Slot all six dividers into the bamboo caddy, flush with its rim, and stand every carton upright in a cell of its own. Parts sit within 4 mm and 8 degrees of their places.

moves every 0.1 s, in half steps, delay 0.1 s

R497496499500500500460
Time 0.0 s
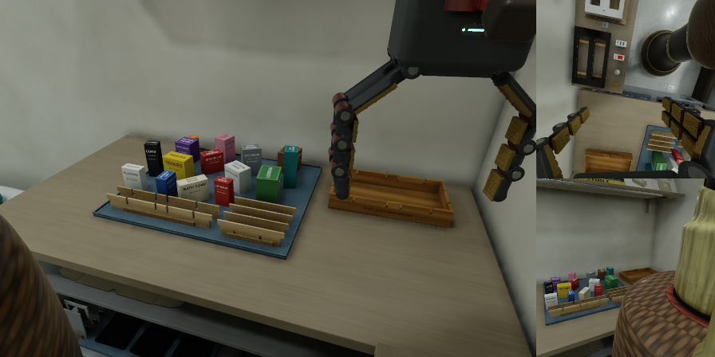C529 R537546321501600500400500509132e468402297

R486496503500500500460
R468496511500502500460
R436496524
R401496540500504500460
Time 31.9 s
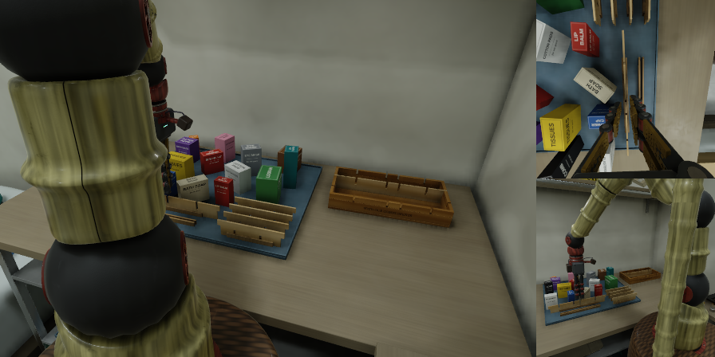C529 R437610435500600501470501405017e455470359

R501528497
R501536497
R501532497
R501518497
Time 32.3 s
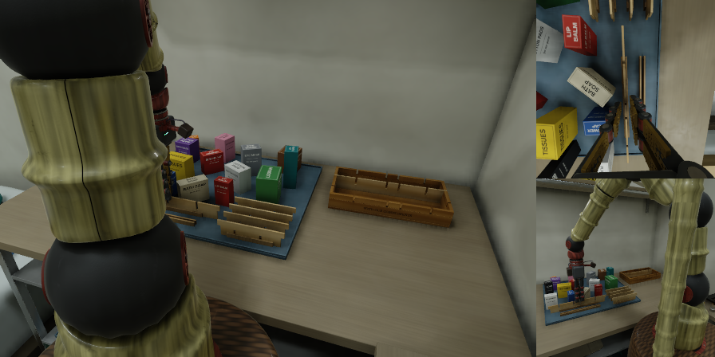C529 R437617435501600500470500405017e454473363

R501506497
R501502497
hold
hold
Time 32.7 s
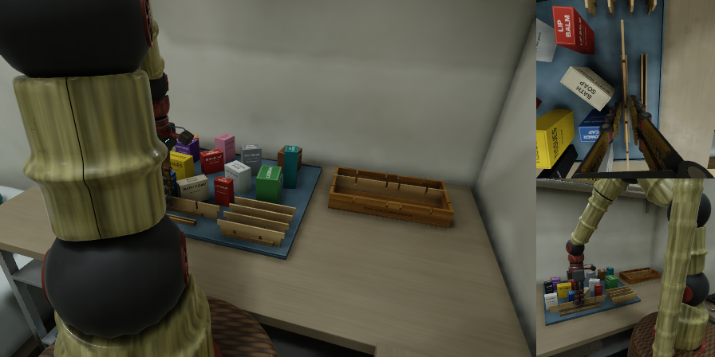C529 R437619435500600500470501405017e454474364

R501496497500500500483
hold
hold
hold
hold
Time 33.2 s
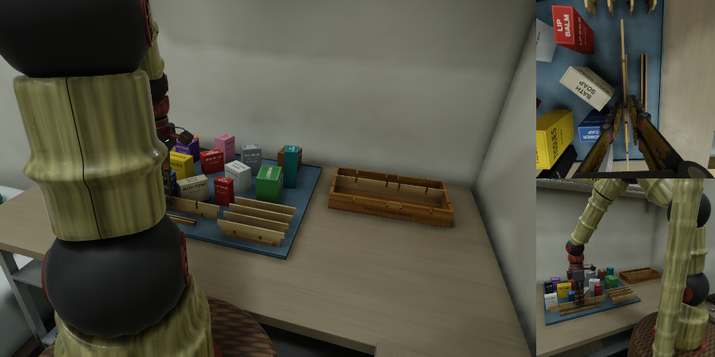C529 R437619435501600500470501405006e454474363

hold
hold
hold
hold
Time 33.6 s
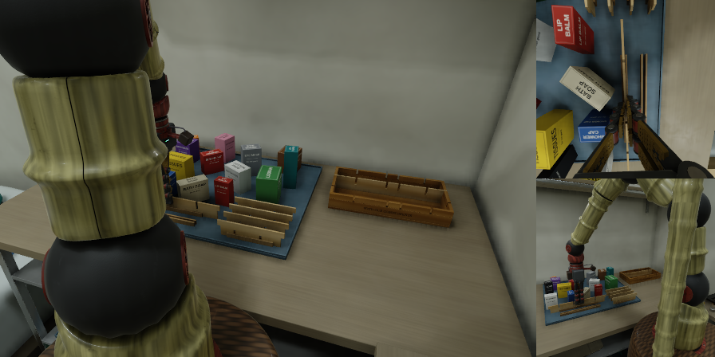C529 R437619435501600500470501405003e454474363

hold
R501472497
R504442499501502502500
R515410499501508502500
R532394500500518500500
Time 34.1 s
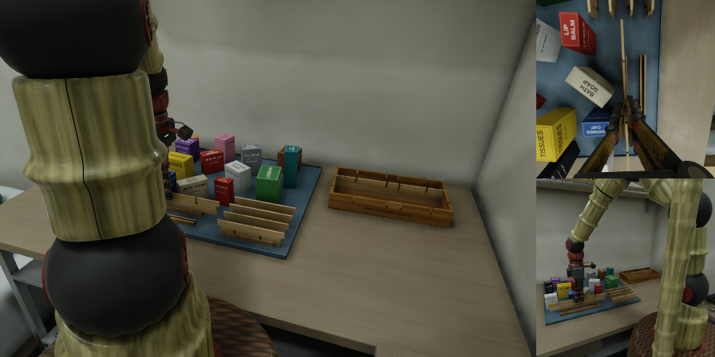C529 R438611435500600501469501405003e456470357

R570388502500542500500
R607394504498566501500
R633420506498582501500
R641452505497588499500
